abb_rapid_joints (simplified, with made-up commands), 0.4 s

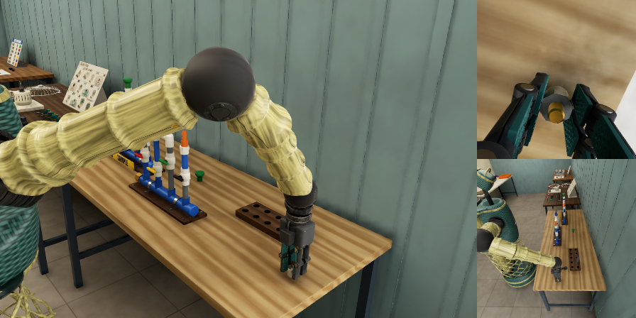R joints 152 57 -11 105 -64 -45 20, 588 -633 38, 1 0 -100, -17 -99 0, 29. Torso joints 537. Base. Camera -258 -1084 720, 74 57 -36, 62 -78 3
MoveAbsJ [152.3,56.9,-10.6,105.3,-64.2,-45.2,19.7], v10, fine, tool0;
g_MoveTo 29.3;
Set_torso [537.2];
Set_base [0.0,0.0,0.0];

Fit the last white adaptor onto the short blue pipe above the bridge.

MoveAbsJ [153.1,51.6,-5.0,107.5,-60.4,-48.8,23.8], v300, fine, tool0;
g_MoveTo 20.1;
